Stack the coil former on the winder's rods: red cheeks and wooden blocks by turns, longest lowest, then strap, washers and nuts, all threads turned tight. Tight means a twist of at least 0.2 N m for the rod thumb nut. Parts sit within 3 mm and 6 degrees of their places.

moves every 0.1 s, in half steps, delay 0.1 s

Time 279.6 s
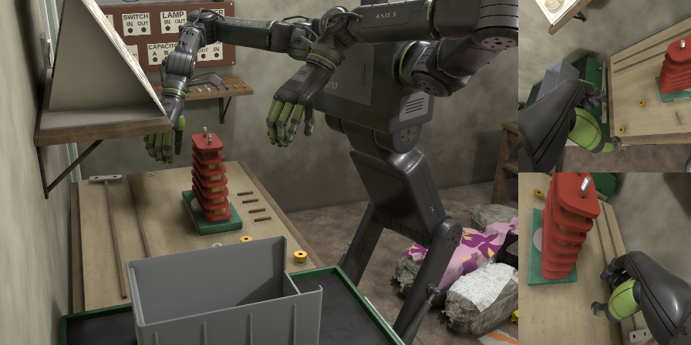C524 R447629575500600500471500404042t515518625i521574625m504575626r487576622l473577610e460568673 L518594514500600500579500562066t515494624i521413626m504413625r487412621l472410609e601535486

R464506516500490500500t502520495i500491499m500494498 L484520499500516500500
R442510523500486500500t501508499i500497500m500497499 L473532497500524500500t500489500i500511500m500512500r500512500l500510499
R428514529500482500500t501520495i500490498m500493499 L464538498500528500500t500490500i500507500l500509499
R417516533500480500500t499490502i500503501m500501501 L460544496500532500500i500506500m500505500r500505500l500505500
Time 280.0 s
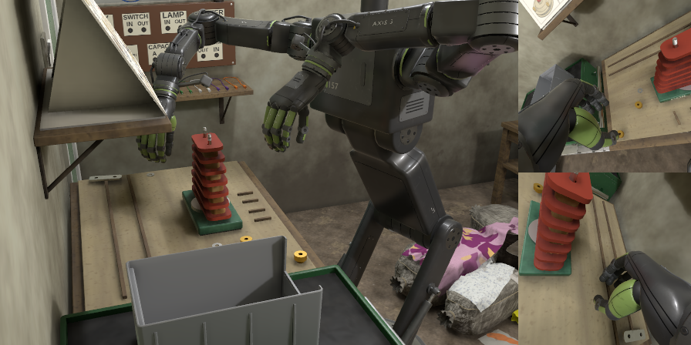C524 R440630578500600500477500403024t516531622i521569624m504571624r487573622l473575610e460569674 L515598514500600500585500553043t515483625i521424626m504424625r487424621l473422609e600538485

R408518536500478500500 L457548497500536503500t500497500i500506500m500505500r500505500l500504500
R407518537500476500500t499486503 L457550497500538503500t500497499i500504499m500502499
R408520536499476501500 L457550497501538501500t501484496i500510498m500505499e468526493
R408522536500476503500 L457550497500538500500t500499500i500501500m500501500
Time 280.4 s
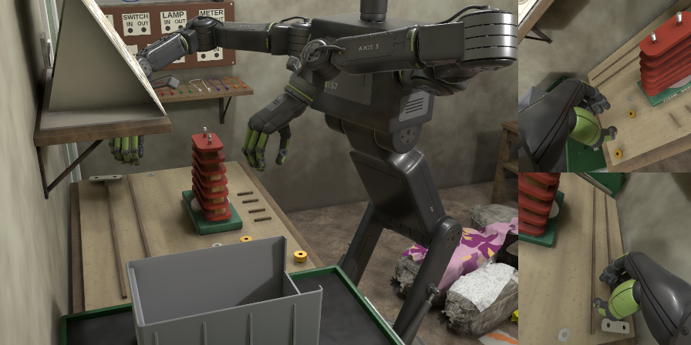C524 R418635587501600500494500400034t515523624i521572625m504572625r487573622l473575610e458574670 L504610513500600500597500526029t515475624i521432625m504430625r487430621l472428609e592546482

R411522536501478501500 L456550495499536501500i500498501
R424524531501482501500 L456552495500536503500
R438528524500484503500 L459552495501536501500i500498500
R461528516500490503500 L459552495501538501500
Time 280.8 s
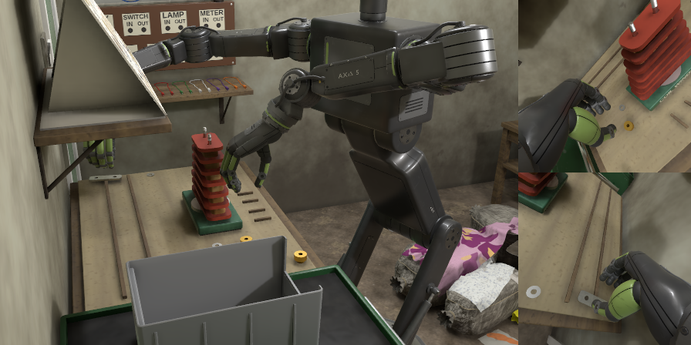C524 R400641594501600500509500400035t515522624i521572625m504572625r487573622l473575610e455580656 L493621512500600500600500499028t515474624i521432626m504431625r487431621l472428609e584552481

R483524509 L457552497500538503500
R496512504501498501500 L457552497499536501500
L460554496499536501500
R503498503 L463554496499534501500
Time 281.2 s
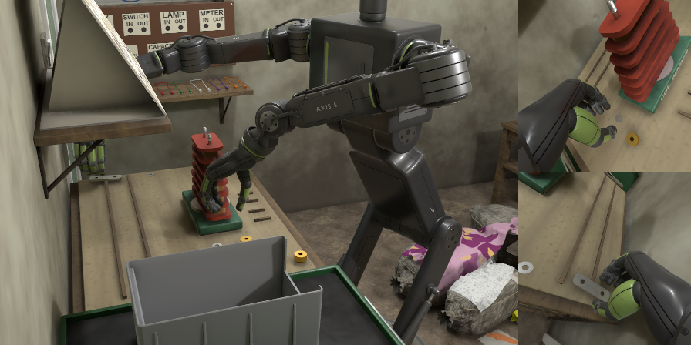C524 R395645595500600500513500401035t515522624i521572625m504572625r487573622l473575610e454583651 L484632511501600500597500475028t515475624i521431625m504431625r487431621l472428609e576560481

R504498501 L471554496499528501500
L481544497499518501500e472546510
L493534499499510501500e479530508
L500516500e488516505
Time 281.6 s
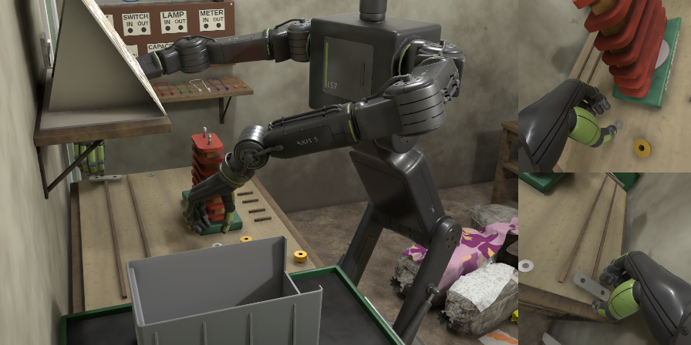C524 R395646595500600500513500401035t515522624i521572625m504572625r487573622l473575610e454583651 L477644511500600500589500455028t515475624i521431625m504431625r487431621l472428609e568573484

L503504500501502501500e496506502
Re500496492 Le496502502
L503498500500500500500
hold
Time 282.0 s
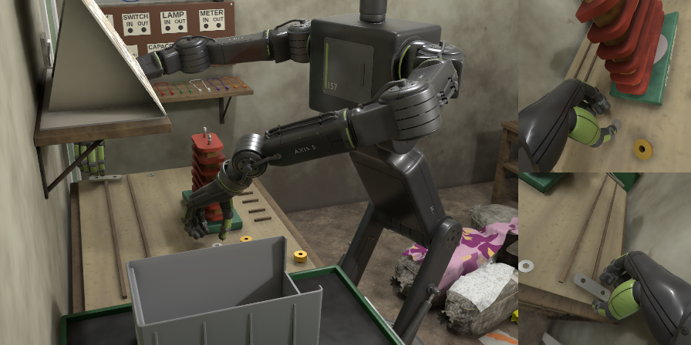C524 R395646596500600501513501401035t515522624i521572625m504572625r487573622l473575610e454583651 L477646511500600500589500454028t515475624i521431625m504431625r487431621l472428609e568573484

hold
Rt500496501i500505501m500496498r500499499
Rt500486502i498516502m500483487r501486493l501494499
Rt500475500i496527500m501474469r502470475l505475489
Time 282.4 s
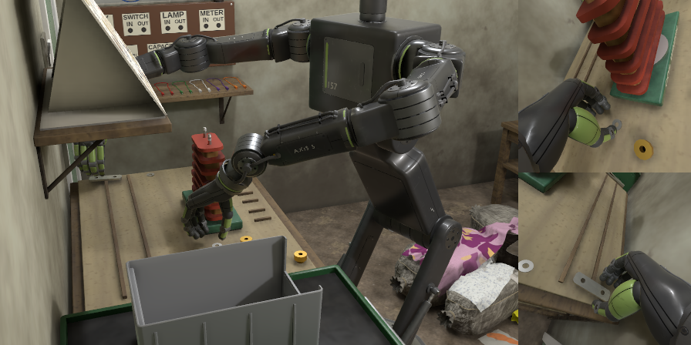C524 R395646596500600500513501401036t515521625i521573626m504571625r487573622l473575610e454582651 L477646511500600500589500454028t515475624i521431625m504431625r487431621l472428609e568573484

Rt500472498i495527497m502477460r503469456l507465470
Rt500479497i496518496m501489468r502484458l504473455
Rm501499482r501496474l501490463
Rm500500491l500499483
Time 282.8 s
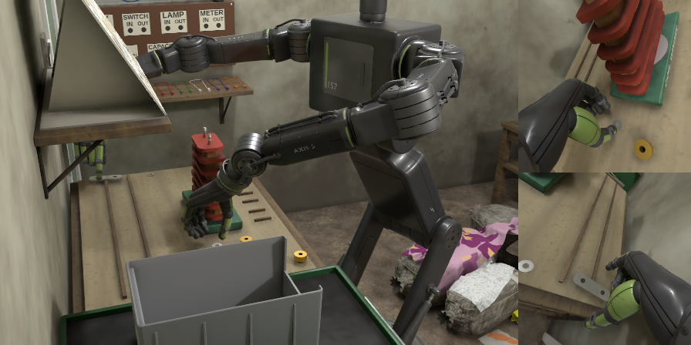C524 R395646596500600500513500401069t515490624i515605624m506543581r490540575l479537571e454582651 L477646511500600500589500454028t515475624i521431625m504431625r487431621l472428609e568573484

Rm500500495r500500494l500501494
Rt500505501i500494502
Rt500511501i500488502
Rt500514501
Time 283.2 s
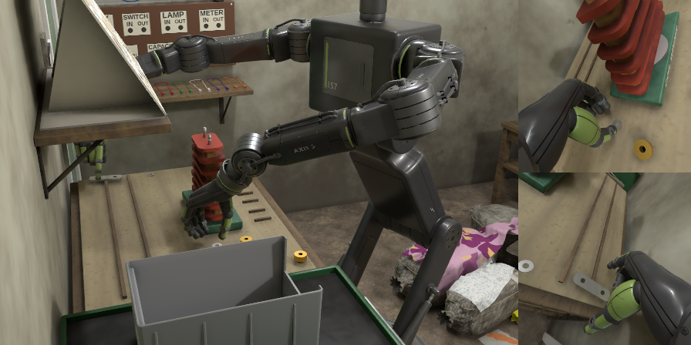C524 R395646596500600500513500401070t515489623i515605624m506544575r490540567l478539560e454582651 L477646511500600500589500454028t515475624i521431625m504431625r487431621l472428609e568573484

Rt500512498i500488497
Rt500511492i500490492
Rt501513484i501488484
Rt501510485i501489485
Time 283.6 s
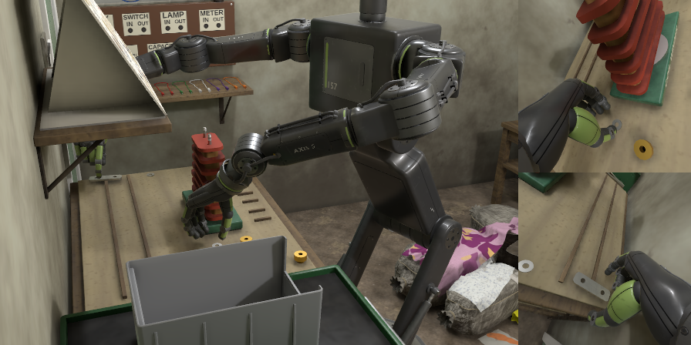C524 R395646596500600500513500401041t515508620i515585620m506544574r490540566l478539560e454582651 L477646511500600500589500454028t515475624i521431625m504431625r487431621l472428609e568573484

Rt501510489i501490490
Ri500496496r500500499
Rt501515495i502488495m500500497r500500498l501501498
Rt500504499i501495499m500500499r500500499l500500499
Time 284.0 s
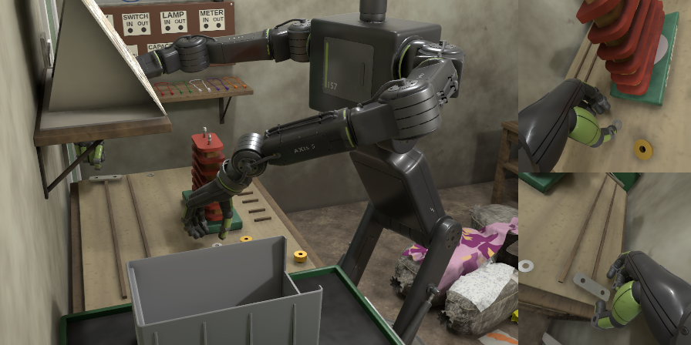C524 R395646596500600500513500401024t516520606i516574607m506544574r490540566l478539560e454582651 L477646511500600500589500454028t515475624i521431625m504431625r487431621l472428609e568573484

Rt501512497i502487496m500500498r500501498l500500498
Rt500496502i500501502m500500501r500500501l500500501
Rt500495502i499505503m500500502
Ri499508503m500500502
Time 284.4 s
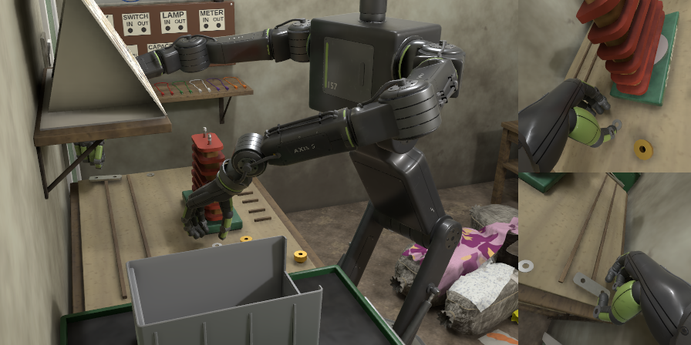C524 R395646596500600500513500401012t517528605i518565606m506544573r490540565l479539559e454582651 L477646511500600500589500454028t515475624i521431625m504431625r487431621l472428609e568573484

hold
hold
R503502500
R503506500
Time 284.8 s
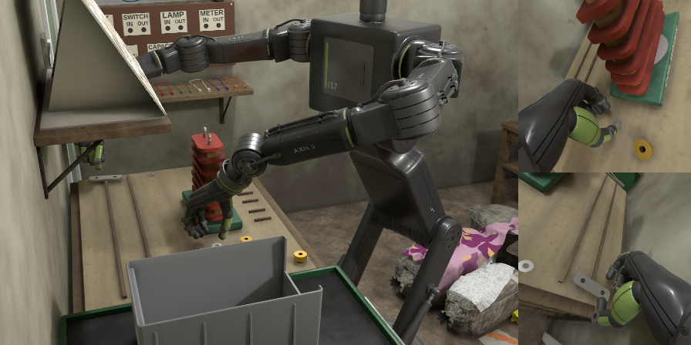C524 R395646596500600500513500401020t517522607i517572608m506544574r490540566l479539559e454582651 L477646511500600500589500454028t515475624i521431625m504431625r487431621l472428609e568573484

R506506500
R506504500
hold
hold
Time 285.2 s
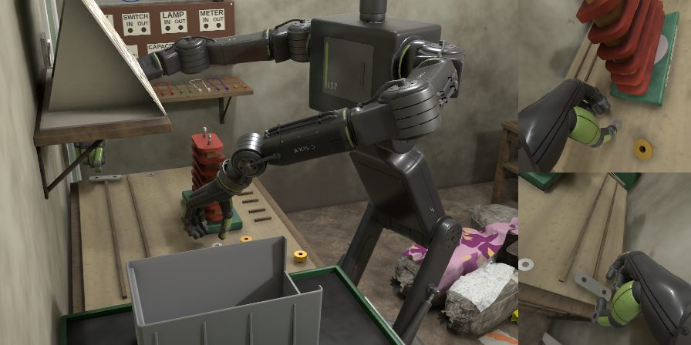C524 R395647596500600500513500401020t517522607i517572608m506544574r490540566l479539559e454583650 L477646511500600500589500454028t515475624i521431625m504431625r487431621l472428609e568573484

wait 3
R506496500
hold
hold
R508496494
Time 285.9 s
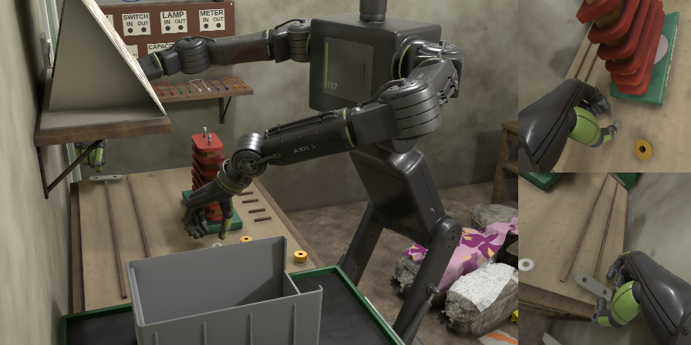C524 R395648596500600500513501401020t517522607i517572608m506544574r490540566l479539559e454583651 L477646511500600500589500454028t515475624i521431625m504431625r487431621l472428609e568573484

R509498490
R508510491
R506522497
R504526498
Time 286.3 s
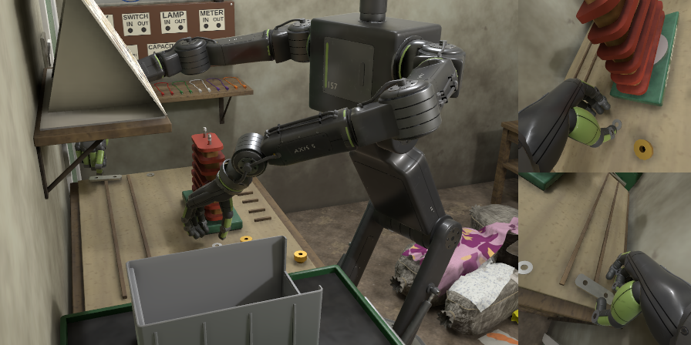C524 R396649594500600501513501401020t517522607i517572608m506544574r490540566l479539559e454584650 L477646511500600500589500454028t515475624i521431625m504431625r487431621l472428609e568573484

R503522500
R504516501
R506508500
hold
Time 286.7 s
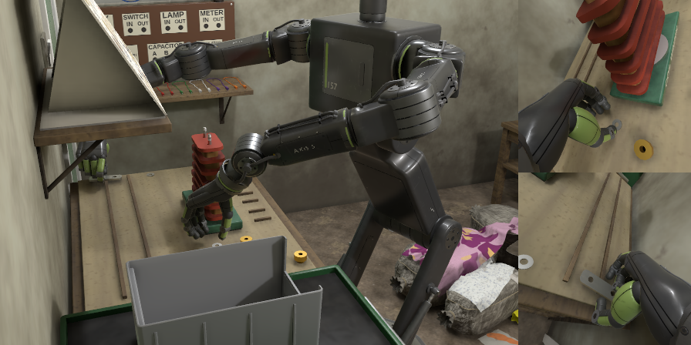C524 R396654594500600501513501401020t517522607i517572608m506544574r490540566l479539559e455587648 L477646511500600500589500454028t515475624i521431625m504431625r487431621l472428609e568573484

hold
hold
Rt501512500i501488500
hold
Ri501489500
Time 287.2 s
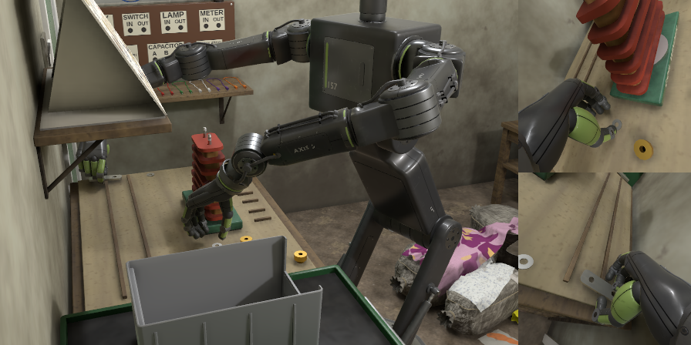C524 R396655594500600500513500401013t517527607i517567609m506544574r490540566l479539559e455587648 L477646511500600500589500454028t515475624i521431625m504431625r487431621l472428609e568573484

Rt500499500i501498499
Rt500501497i502492495m500500499r500501499l500500499
Rt501509494i503485491m500500497r500500497l500500497
Rt501515492i504481488l501500497
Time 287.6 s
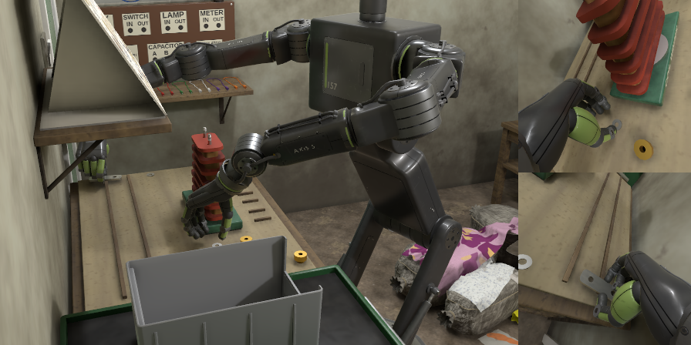C524 R396655594500600500513500401010t517529606i518564608m506544573r490540565l478539558e455587648 L477646511500600500589500454028t515475624i521431625m504431625r487431621l472428609e568573484

Rm500500497r500500497
Rt502518491i504479488m500500497r500500497l501501498
Rm500500497r500500497l500500498
Rm500500497r500500497l500500498
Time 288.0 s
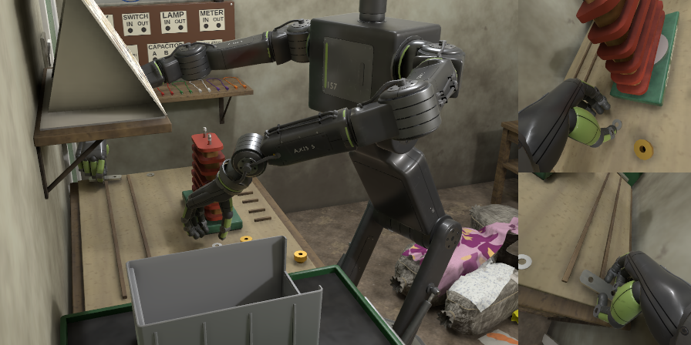C524 R396655594500600500513500401009t518529606i518564609m506544569r490540562l479540556e455587648 L477646511500600500589500454028t515475624i521431625m504431625r487431621l472428609e568573484

Rm500500497r500500497l500500498
hold
Rm500500497r500501498l500501498
hold
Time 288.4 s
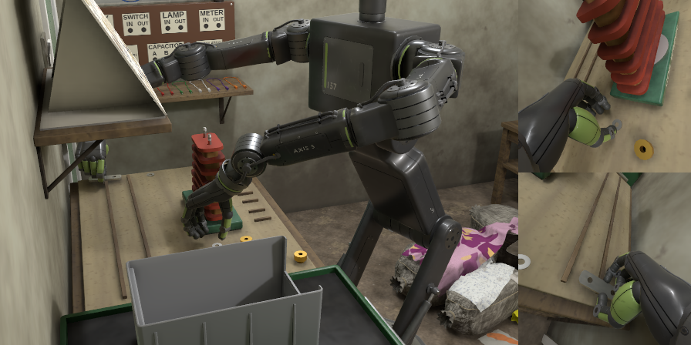C524 R396655593500600500513500401009t518529606i519564609m506544566r490540559l479540553e455587648 L477646511500600500589500454028t515475624i521431625m504431625r487431621l472428609e568573484

R507496504500498500500
R506492503m500501498r499501499l500501499
R506486503
R506478503
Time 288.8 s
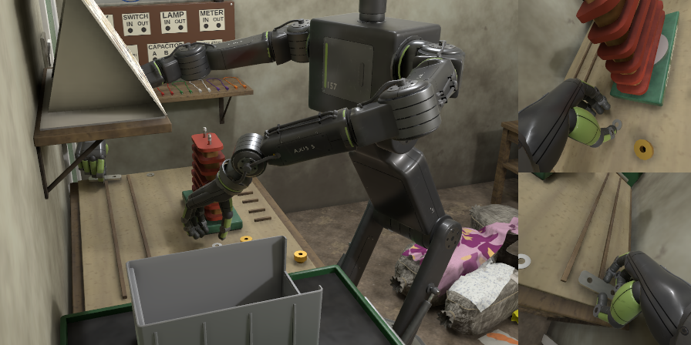C524 R396654594500600500514500401009t518529607i519563609m506544563r490541557l478541552e455587648 L477646511500600500589500454028t515475624i521431625m504431625r487431621l472428609e568573484

R504480501t501516491i502481488r500501499
R504488498t501512494i501485491m500501499l500501499
Rt501508496i501488494r500501498
Rt501511495i501486493r500501499l500500499
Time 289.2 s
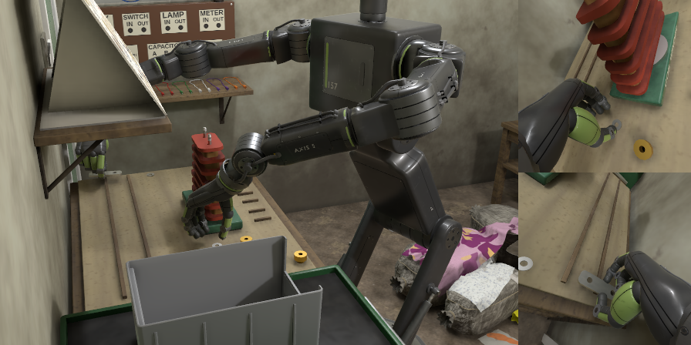C524 R396652594500600500514500401010t518529607i518563609m506545562r490542556l478542551e455586649 L477646511500600500589500454028t515475624i521431625m504431625r487431621l472428609e568573484

Rt500513493i503485491
R506486500t500516491i503482489m500500501 L504490501
R508472500500502500500t501518490i504481488 L504476498
R517458493500510500500t501519490i504480488e499472531 L504476496
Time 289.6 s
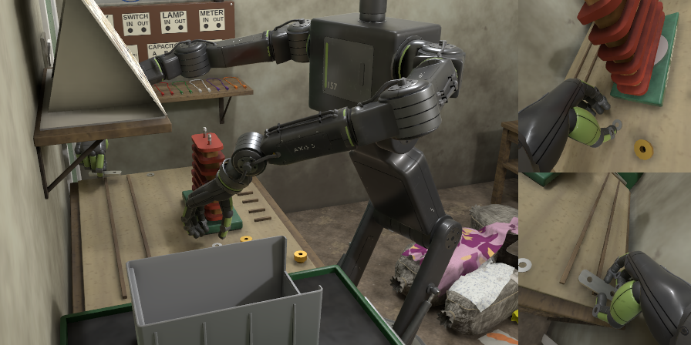C524 R396649594500600500513500401010t518529607i520563609m506546563r490543555l478542550e455585650 L477644511500600500589500454028t515475624i521431625m504431625r487431621l472428609e568572484

R530446484500518500500i502480487e504462552 L504490496
R547440475500526500500e506454559 L506506497
R558438469500532500500t501519489e510454558 L503516497
R565444467500536500500 L504518498
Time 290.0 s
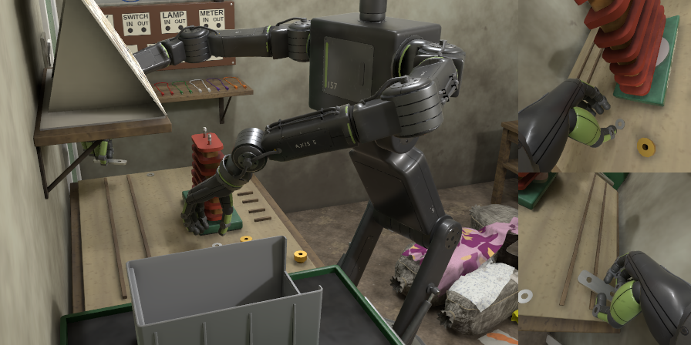C524 R404638589500600501495501400010t519529608i518563609m506546563r490543555l478542550e456575663 L477644510500600500589500454028t515475624i521431625m504431625r487431621l472428609e568572483

R565446464500538500500 L503508500
R565450464500538497500
R565450464499538499500
R565452464500538500500
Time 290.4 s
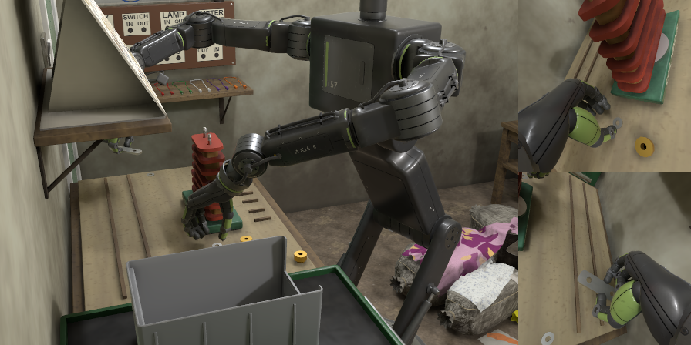C524 R418627581500600500468500405010t519529608i518563609m506546563r490543555l478542550e458567670 L477646510500600500589500454028t515475624i521431625m504431625r487431621l472428609e568573484

R563454466500538500500
R563454466500538497500e499464483
R565454464500538497500
R563454463500538500500
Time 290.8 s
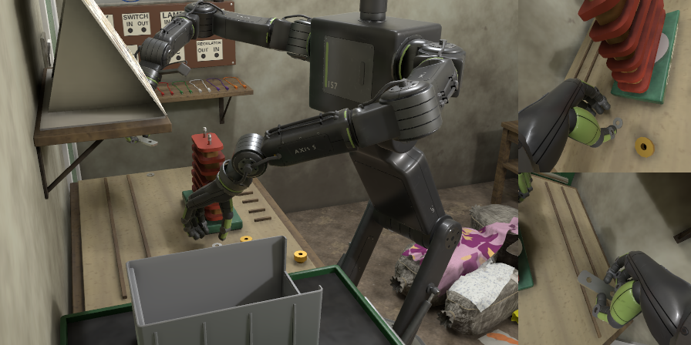C524 R431618574501600500444501417010t519529608i518563609m506546563r490543555l478542550e459560668 L477646510500600500589500454028t515475624i521431625m504431625r487431621l472428609e568574484

R562454464500538500500
R563458466500538500500
R565458464500538500500
R563458463499538499500e498456431
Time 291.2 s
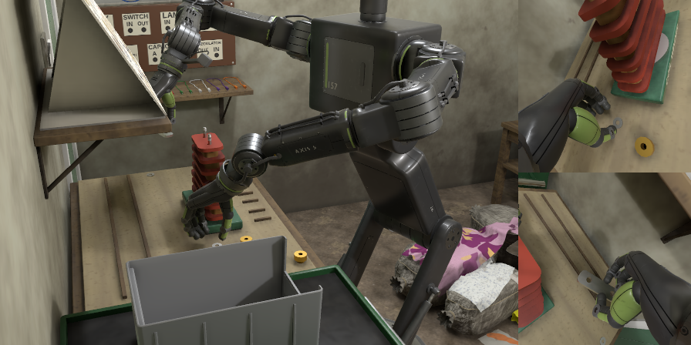C524 R444609566501600500423500436010t519529608i518563609m506546563r490543555l478542550e457553658 L477646510500600500589500454028t515475624i521431625m504431625r487431621l472428609e568573484

R563458463499538499500e503452425
R563462466501538499500
R562466467501536499500
R554472470499532499500
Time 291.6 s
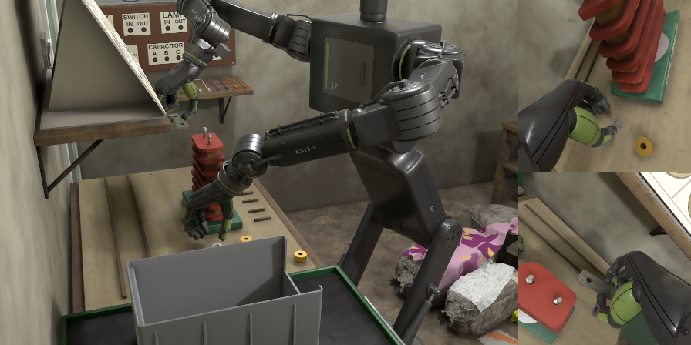C524 R457602558501600500409501460010t519529608i518563609m506546563r490543555l478542550e459543642 L477646510500600500589500454028t515475624i521431625m504431625r487431621l472428609e568573484

R546482476499526499500
R533496484500518500500
R522508490500512500500
R511512497
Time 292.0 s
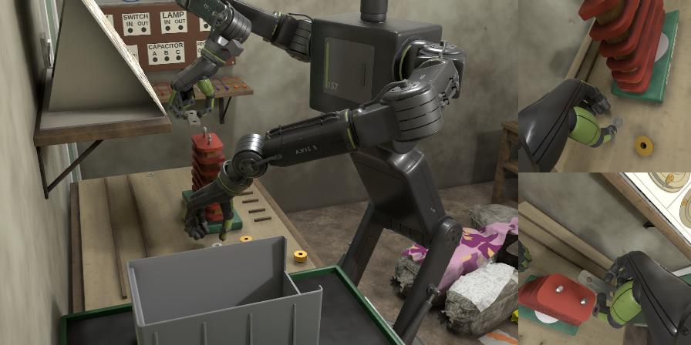C524 R464601554501600499404501474010t519529608i518563609m506546563r490543555l478542550e461540632 L477646509500600500589500454028t515475624i521431625m504431625r487431621l472428609e568573484

R504506501500502500500
R501500501
hold
hold
hold
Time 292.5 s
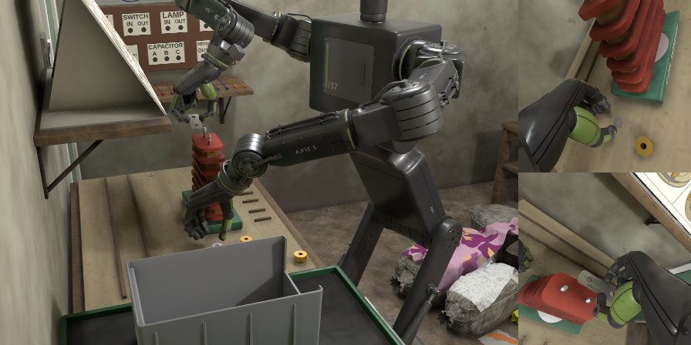C524 R465602554501600499403501475010t519529608i518563609m506546563r490543555l478542550e461541631 L477646510500600500589500454028t515475624i521431625m504431625r487431621l472428609e568573484

hold
R499498504 L500498503
hold
hold
R501498501
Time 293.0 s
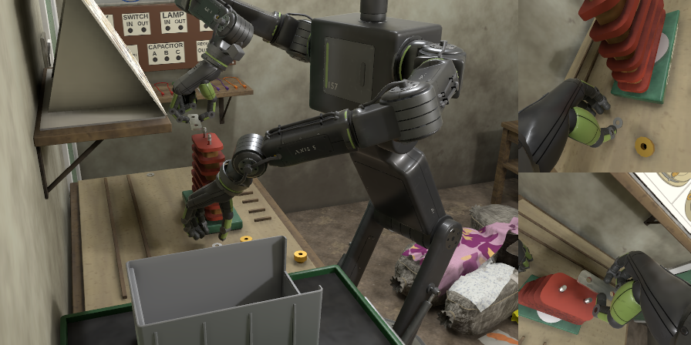C524 R464602554502600499403501475010t519529608i518563609m506546563r490543555l478542550e461541632 L477646510500600500589500454028t515475624i521431625m504431625r487431621l472428609e568573484

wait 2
Lt500504501i500494502m500503498r500501500
Lt500515502i498482502m501516486r501511495l501506499
Lt500528501i496471500m501524469r502526476l505522489
Lt500531498i494471497m502519458r503528455l507531471
Lt500523496i496481496m501507468r502517457l505525458
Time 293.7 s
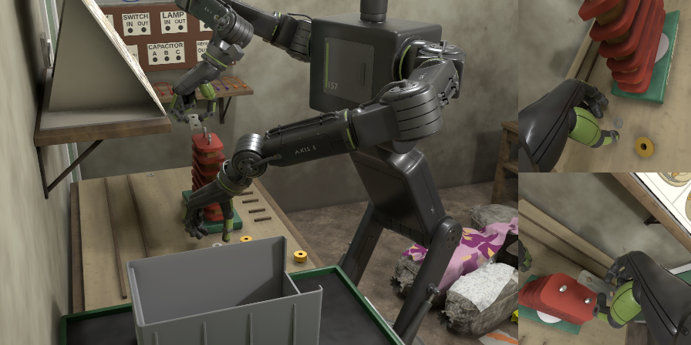C524 R464602554502600499403501475010t519529608i518563609m506546563r490543555l478542550e461541632 L477646510500600500589500454050t515495627i518408627m505452602r489451606l476444603e568573484

Lm501501481r501504473l501511464
Lm500501492l500502482
Lm500501496
Lr500499496l500499497
